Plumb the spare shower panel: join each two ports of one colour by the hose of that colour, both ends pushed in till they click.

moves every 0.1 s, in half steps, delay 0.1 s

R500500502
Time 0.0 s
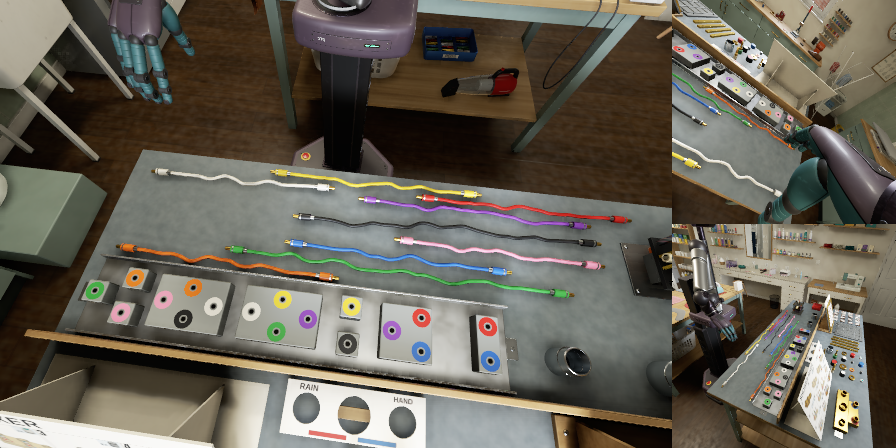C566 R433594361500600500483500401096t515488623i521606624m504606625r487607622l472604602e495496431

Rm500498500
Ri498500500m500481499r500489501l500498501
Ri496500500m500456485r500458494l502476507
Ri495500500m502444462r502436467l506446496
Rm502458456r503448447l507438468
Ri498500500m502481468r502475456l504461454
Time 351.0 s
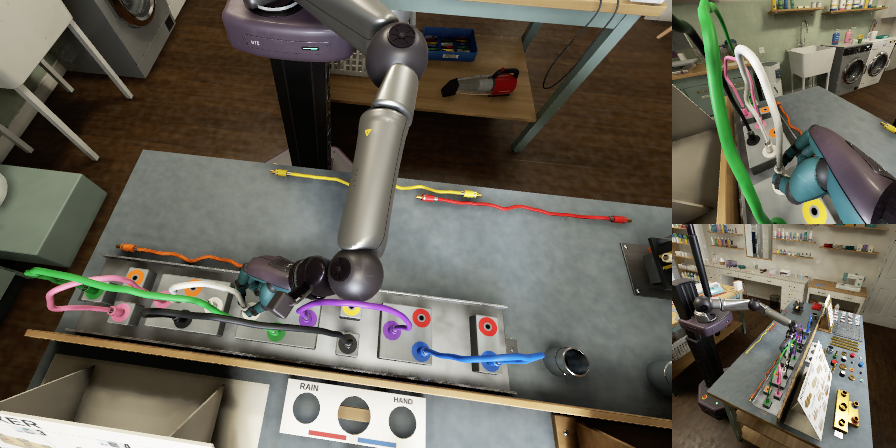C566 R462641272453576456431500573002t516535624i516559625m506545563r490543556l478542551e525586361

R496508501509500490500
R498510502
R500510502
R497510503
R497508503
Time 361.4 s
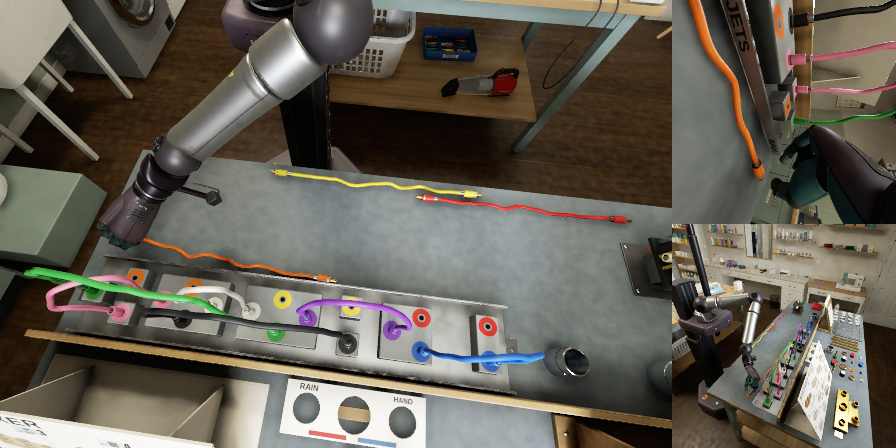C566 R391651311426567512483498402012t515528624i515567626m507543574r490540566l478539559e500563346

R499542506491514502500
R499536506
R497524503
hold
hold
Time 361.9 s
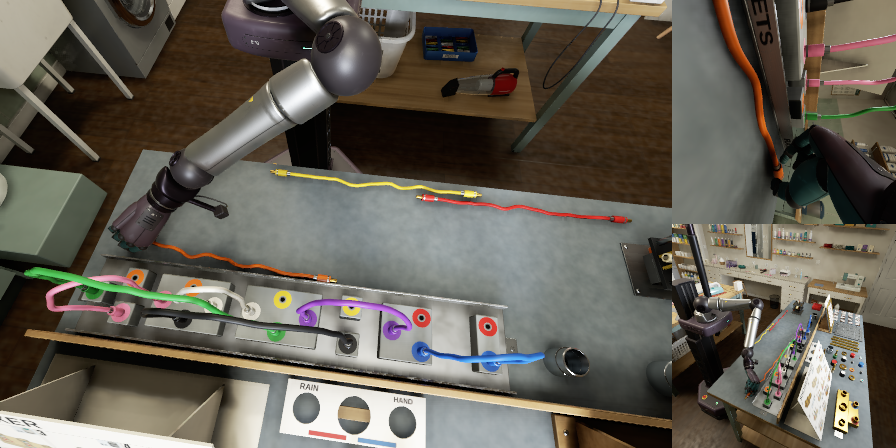C566 R390660312427566515474493404012t515528624i515567626m507543574r490540566l478539559e505576347

R500500502
Rt501504500i500495500
hold
Rt501504500i500495500
Rt501504500i501495500
Rt501504500i501495500
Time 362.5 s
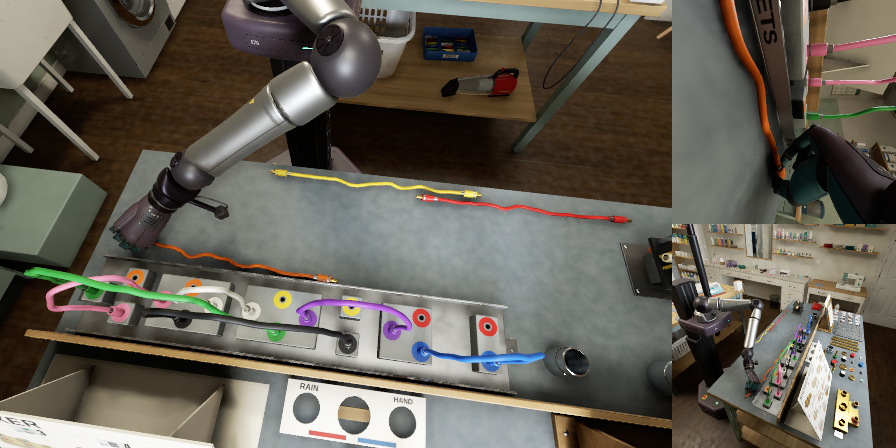C566 R390660312427566515474493404007t514531624i515563626m507543574r490540566l478539559e505576347

Rt500504500i500496500
Rt501505499i501493498
Rt502516494i503482492m500500498r500500498l501500498
Rt503521492i504477490m500500497r500500497
Rt502514495i502486494m500500497l501501497
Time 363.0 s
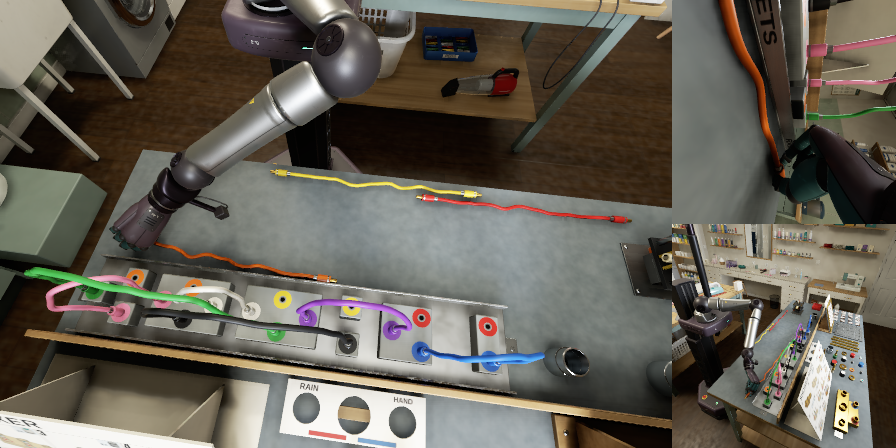C566 R390660312427566515474493404003t514533624i516559626m507544574r490540565l479539559e505576347

Ri502486495m500500497r500500497
Rm500500497r500500497l501500498
Rm500500497l500500498
Rm500500497r500500497l500500498
hold
Rt502513496m500500497r500501497l500501498
hold
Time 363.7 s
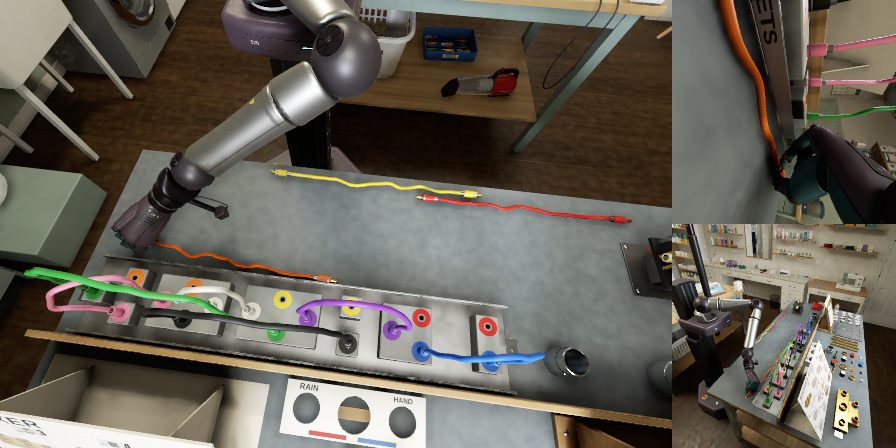C566 R390660312427566515474493404003t514533624i516559625m507544567r490540559l479540553e505576347

Rm500500497l500501498
Rr500501498
hold
R498486502t502516495i503484494m500501498r499501499l500501499
R495462503i503483494r499502499
R480434508
R457416519t502517494
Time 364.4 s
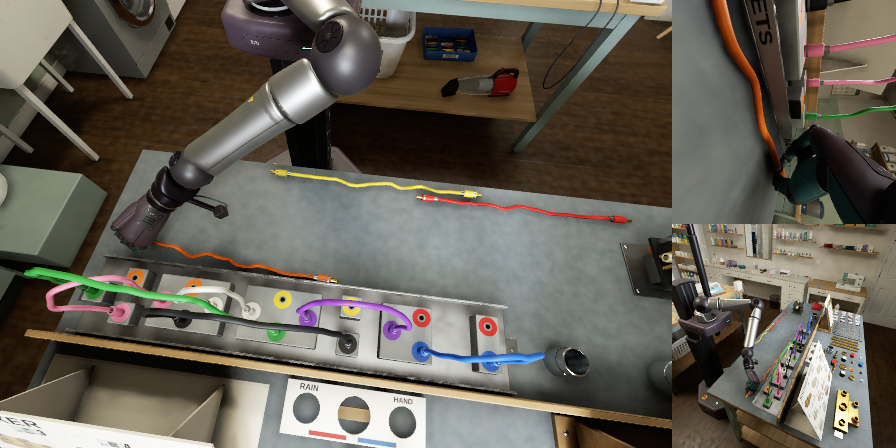C566 R390658311427566515474493404003t515533624i516559625m507545563r490542556l478542551e504574347

R432418527497500495500
R418436535490498490500
R421454533480494481500
R434468528471490473500
R454472514464490467500t503518493i503481492
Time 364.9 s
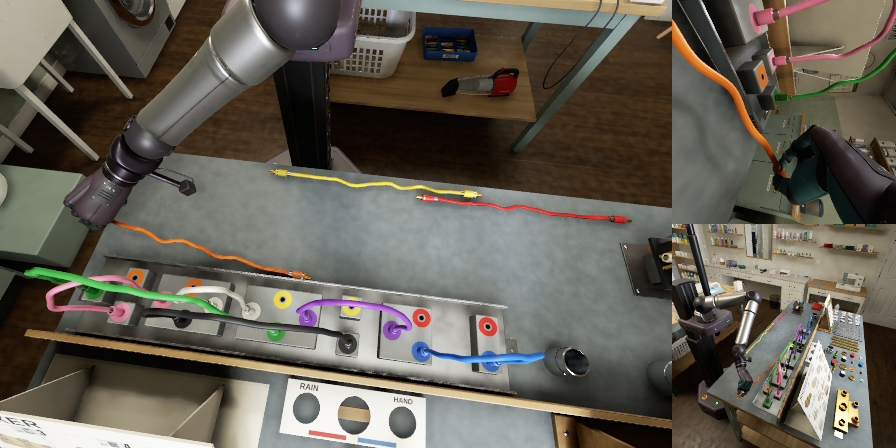C566 R378643316430571511475490404003t515533624i516558626m507545562r490543556l478542551e487553343

R476476499461492464500t503522491i504478490
R495480487459494462500t504526489i505474488
R509486479459496462500t504529487i506472486
R515492479462498460500t504526490i505475489
R519496480464502459500t503524491i504477490e435476524
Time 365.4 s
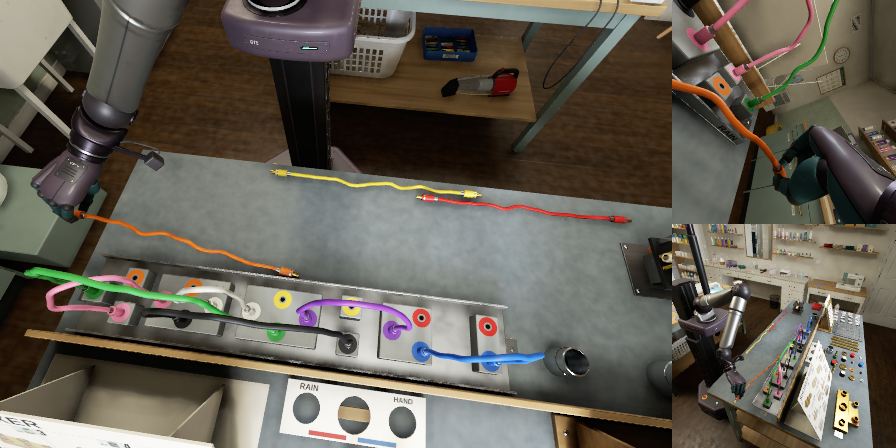C566 R373639315451586485475469408002t515534624i516558625m507545562r490543556l478542551e460536348

R519496482466506459500t503516495i503484494
R521498482467508457500
R518498484469510458500
R518498484471514456500
R519498482473518457500
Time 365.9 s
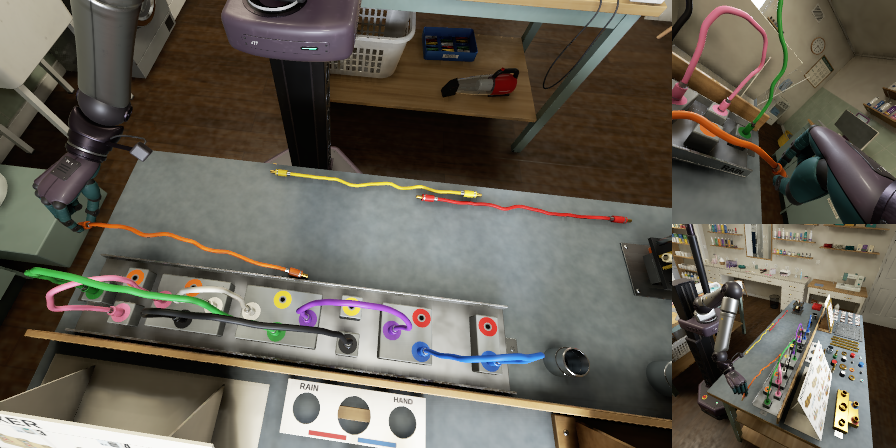C566 R378639310477590464460457419003t514533624i517558626m507545562r490543556l478542551e447532353

R519500482475518455500
R519500482475520455500
R521500482477520456500
R521500480479522456500
R523500481482522455500e483494512
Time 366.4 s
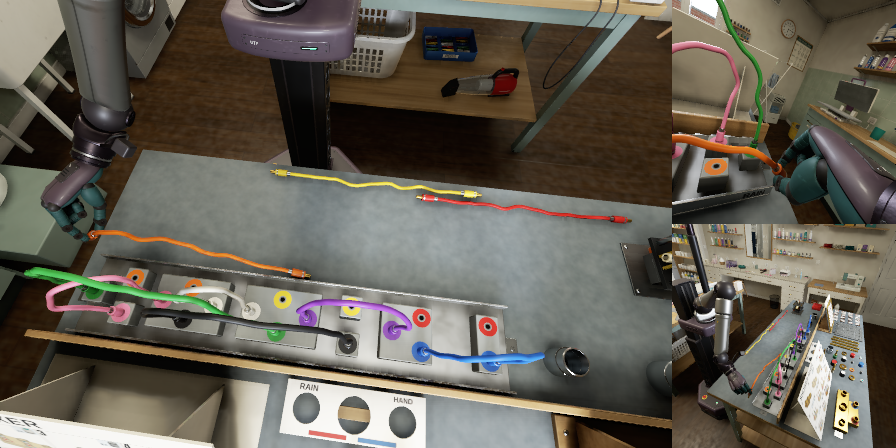C566 R383639304500586448436461435003t514533624i517558626m507545562r490543556l478542551e438529357

R523500479484524455500t505517494e485494511
R526500477484524453500
R526500475486524454500
R526500475488524454500
R534500469491522457500
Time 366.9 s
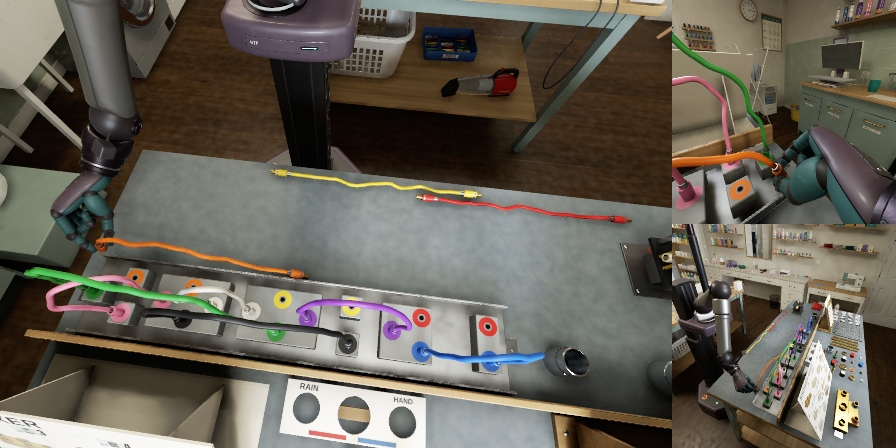C566 R389639299518575436415479452003t513533624i517558626m507545562r490543556l478542551e434528360

R542502460492520463500
R547506455494514472500
R544510459497508485500
R533512471
R520508484t506517494i502484494
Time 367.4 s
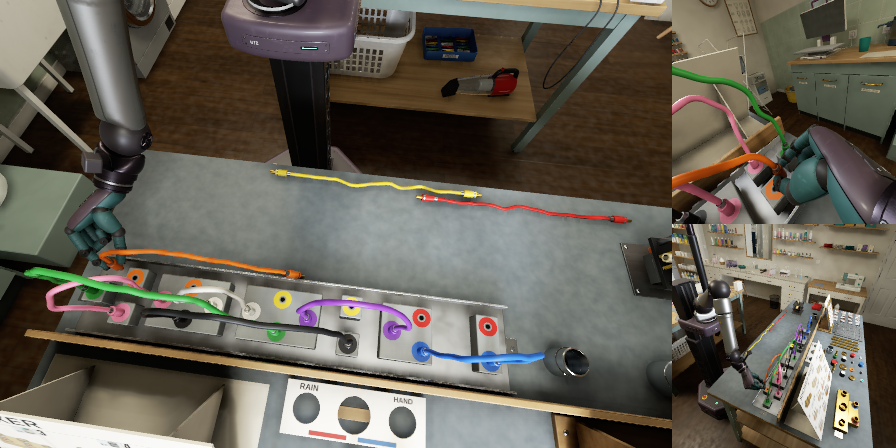C566 R398640290527566430407500464003t513533624i517558626m507545562r490543556l478542551e435528360

hold
hold
Rt507521492i503481492
Rt507525490i504478490
R502502500t507530487i505473487
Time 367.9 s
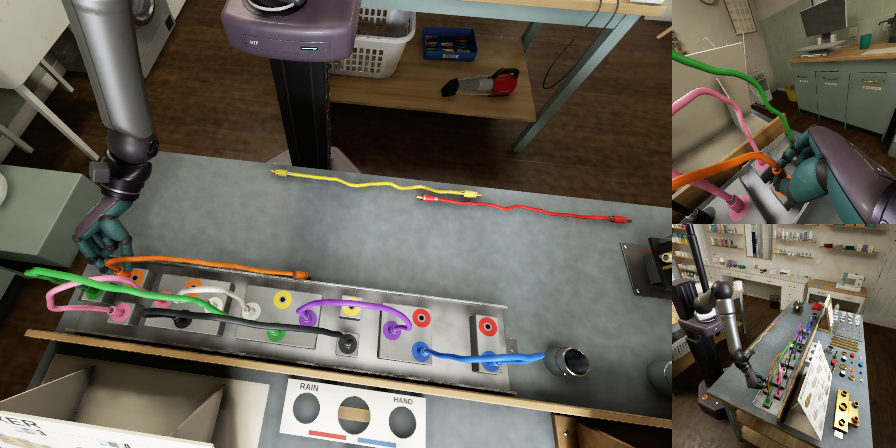C566 R400641288527566430406500465003t514533624i516558625m507545562r490543556l478542551e436529359

R504508499t507533484i506470484
R506512499t508536482i507467482
R504512499
R502512500
R502510502
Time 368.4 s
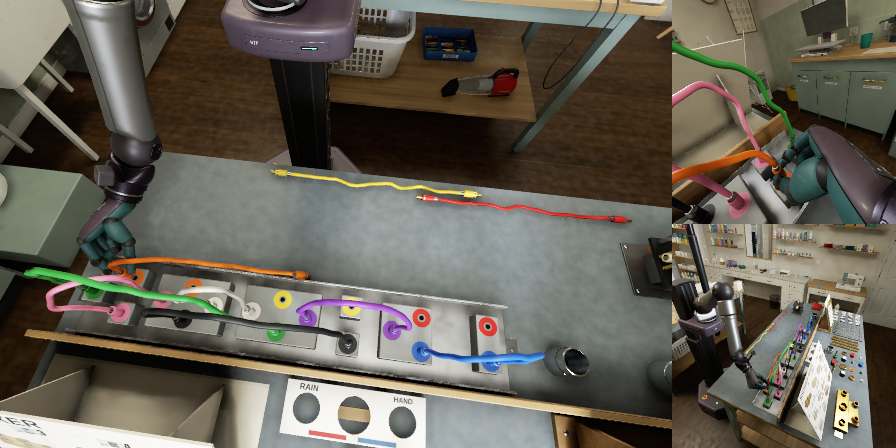C566 R401643287527566430407500465002t514534624i516558625m507545562r490543556l478542551e437530357

R502510502
R500508502
Rt508533484i506470484
Rt507529487i505473487
R502502502t507531486i506472486
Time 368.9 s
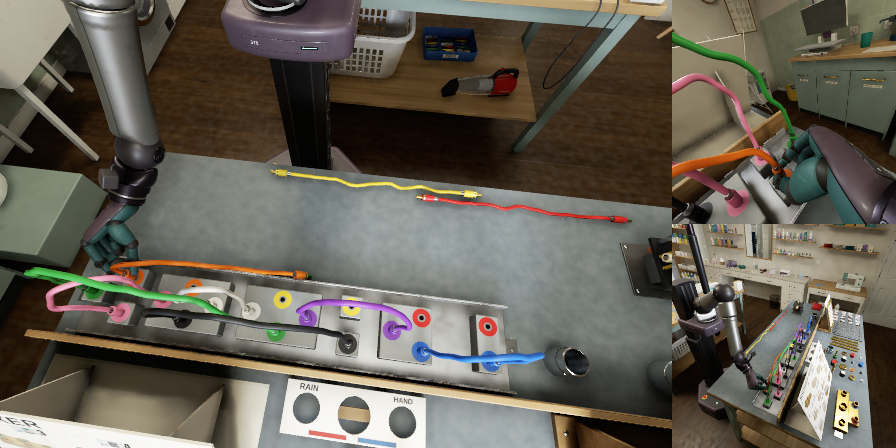C566 R401645287527566430406500465002t515534624i516558625m507545562r490543556l478542551e436532357

Rt507534483i507468483
Rt507536482i507467482
hold
R501504504
R501508506
R501510506
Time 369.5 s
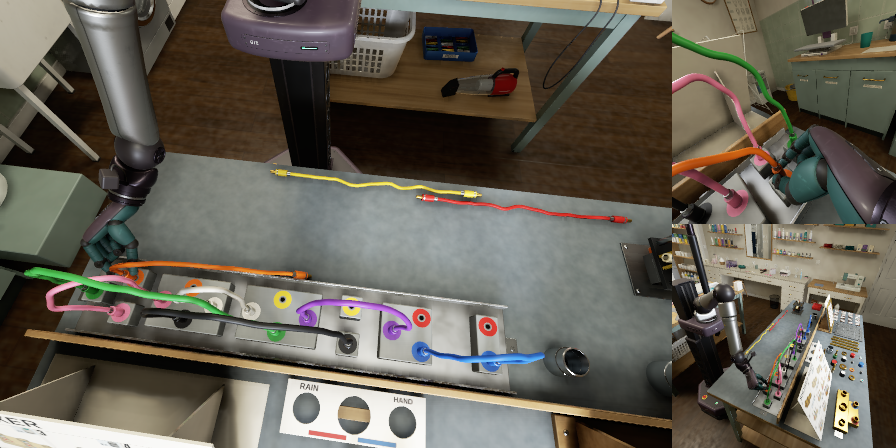C566 R401645287526566429406500465002t516534624i516558625m507545562r490543556l478542551e436532356

R501514506
R501514506
hold
R503512505t504535482
hold
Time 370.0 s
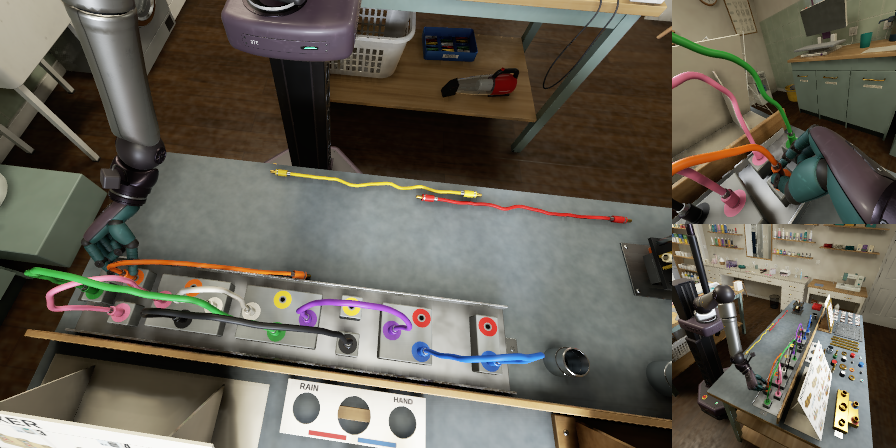C566 R400646288526565429406499465002t518534624i516558625m507545562r490543556l478542551e435533356

hold
hold
hold
R505512505
R507516506t503536481i507466481
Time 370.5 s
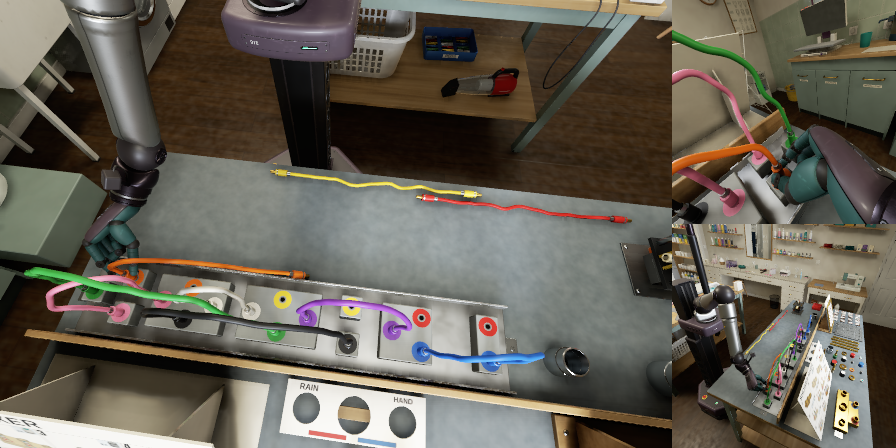C566 R400647288526565429406499465002t517534624i516558625m507545562r490543556l478542551e435533356

R507522506e505516489
R507526506
R507530506
R507532506t502535482i507464479
R507532506
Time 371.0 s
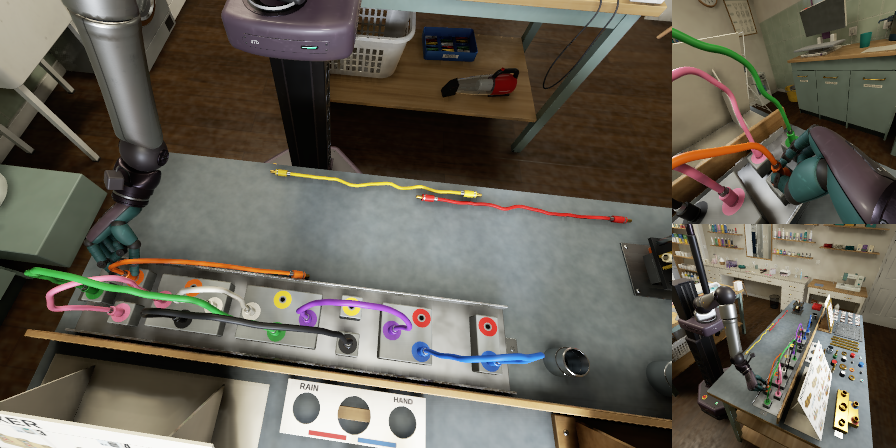C566 R400648288526565428406499465001t519535624i517558625m507545562r490543556l478542551e436535355

hold
hold
hold
R505512503
R502500502t499527488i505472486
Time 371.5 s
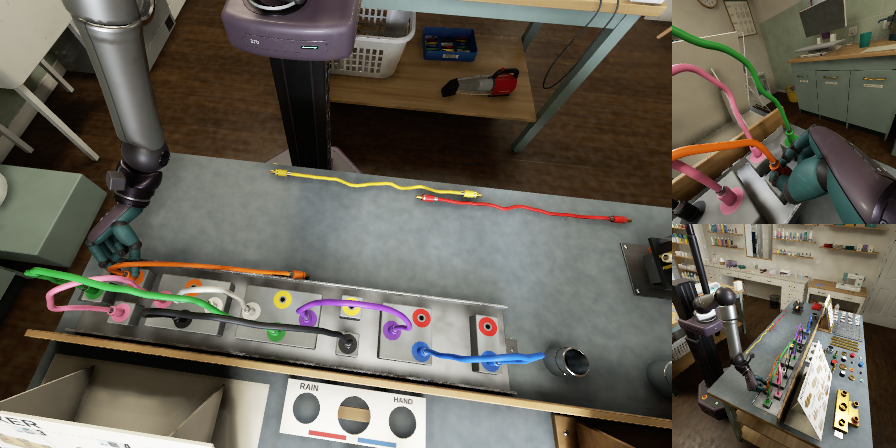C566 R400648288526564428406498465001t521535623i516558625m507545562r490543556l478542551e435536355

R500490500t500509497i502490496
R498486502t501499500i500501500
R498486502t501497500i500503500
R498486502t502496500i500504500
R502484500504500501500
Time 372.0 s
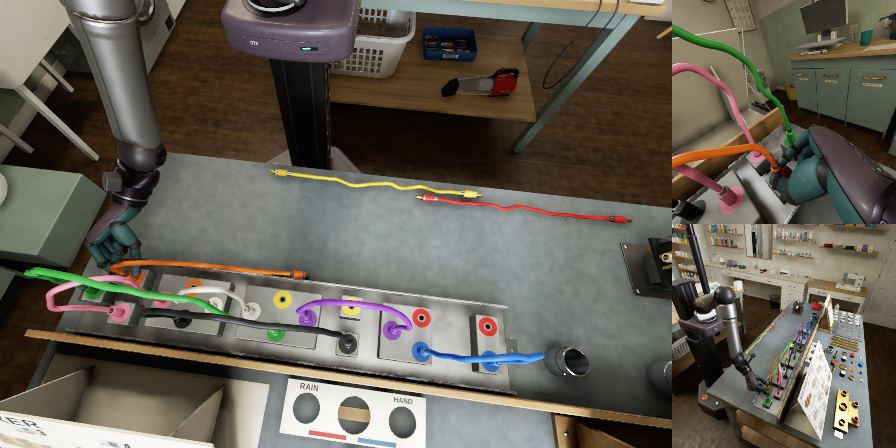C566 R400648288527566430406500465006t520532624i516560625m507545562r490543556l478542551e436534356

R504480499510500502500
R505474497511500505500
R504474499511500505500t497500500i499501500m500499505r500499502l500500502
R504482499507500504500t496499500m500499506r500498506l501498505
Rt495499500i499501500m499501507r500498504l501497505
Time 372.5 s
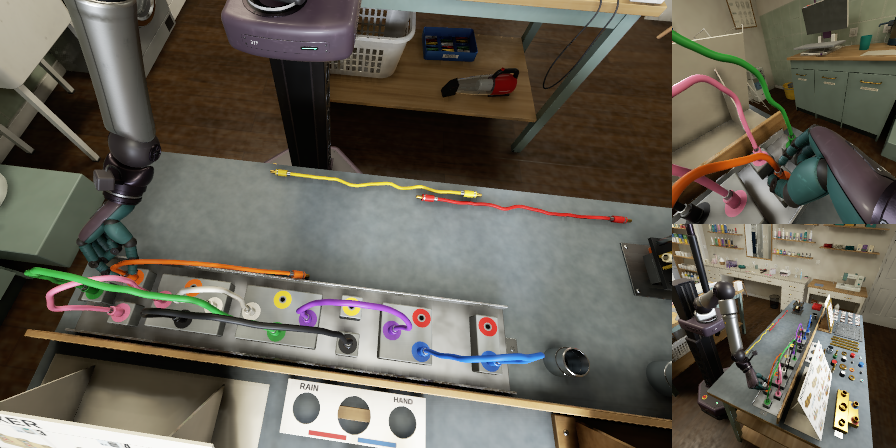C566 R401643288525570433406500465009t521530624i516563625m507545563r490543556l478542551e439529357

R502496502502500500500m499500506r500499507l500499504
R500498502t498500501m500499505r500499505l500500502
Rm500499504r500499505l500500502
Rt499504500i501495500m500500503l501499503
Rt499506500i500495500r500500501
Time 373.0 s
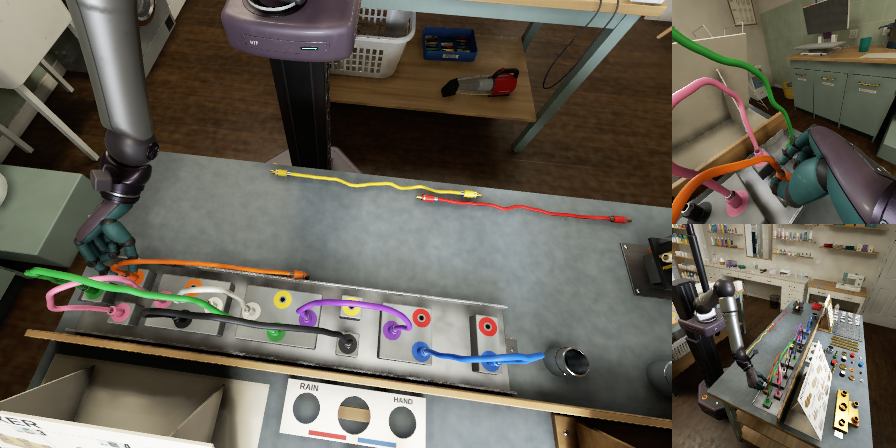C566 R401642288525572435406500465010t516529625i515565626m506543572r490540565l478540557e440528358

R504500501i500494500
Rt499505500i500494500
Rt500505500i501494500
Rt500505500i500499500
R502500502t500502500i500498499
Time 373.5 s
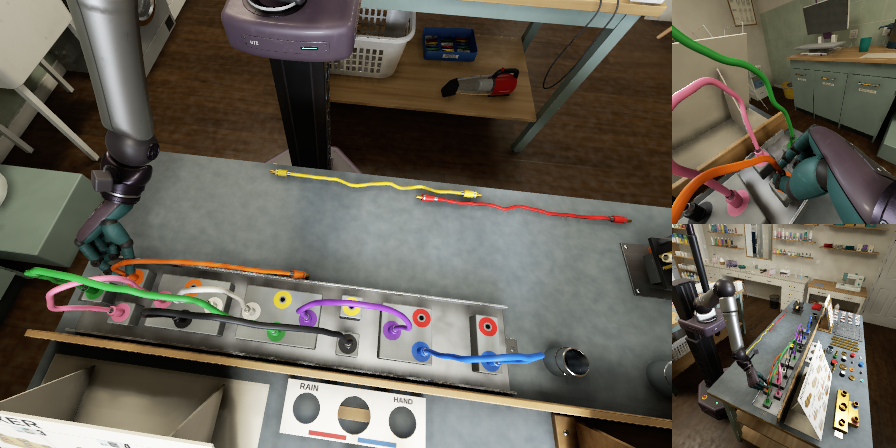C566 R401642287525572435406500465000t515536625i516558626m506544574r490540566l479539559e440528357

Rt501515494i503482493m500500499r500500499l500500499
Rt503529487i506468485m500500497r500500497l500500497
R498502502t505538479i509459476l501500497
R498504502m500500497r500500497
R498510502m500500497r500500497l501501498
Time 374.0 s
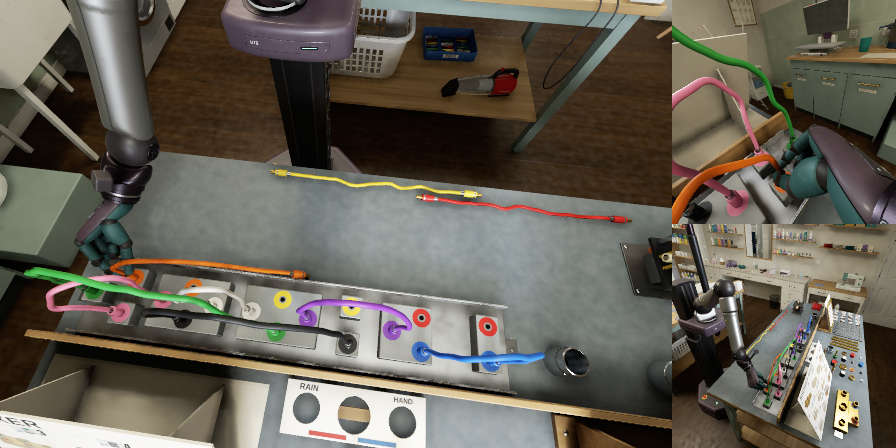C566 R401642287525572435406500465000t516537625i516557626m506544572r490540564l479539557e440528357

R498516502m500500497l501501498
R500522502m500500497r500500497l500500498
R500528502m500500497r500500497l500500498
R502532502m500500497l500500498
R502536502m500500497r500501497l500501498
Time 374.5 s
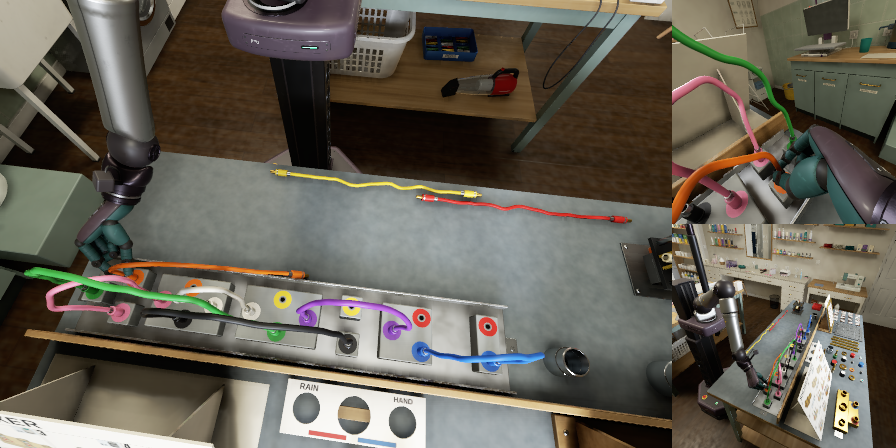C566 R401643287525571434407499464000t516538624i516557626m506544568r490540560l479540554e440529357

R502540502m500500497l500501498
R502544502m500500497
hold
Rm500501499r500501499l500501499
hold
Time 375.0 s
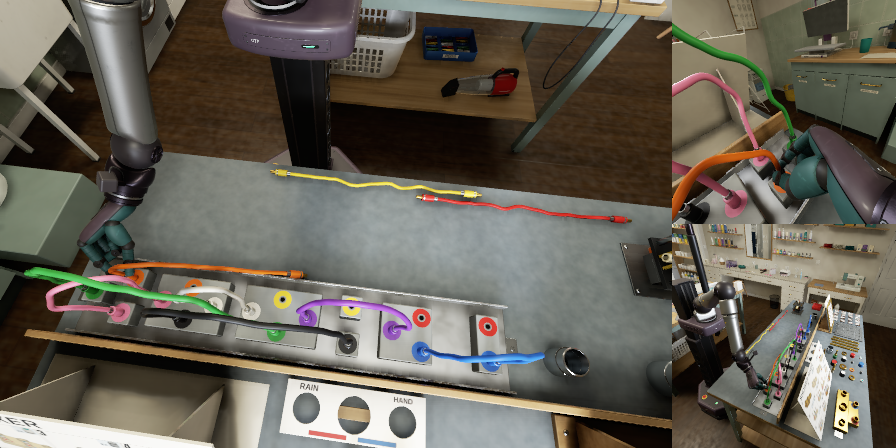C566 R401644287524570433407498464000t516538624i517556626m506544563r490541557l478541551e439531356

hold
R505540505r499502499
R506540508
R506542508
R506544508
hold
